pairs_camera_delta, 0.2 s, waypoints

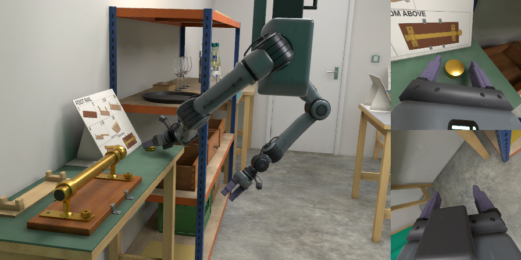R 152 303 1978, -70 71 2, 44 40 80, 79. L -204 64 1966, -72 27 63, 62 -15 77, 68. Base. Camera 1367, 3 -98 -21

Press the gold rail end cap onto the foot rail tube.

R: position x=+0 y=+0 z=+0 | L: position x=-3 y=+7 z=+4 rotation rx=+0.0 ry=+0.1 rz=+0.0 grip=-33 | base forward=+0 left=+0 turn_left=+0.0
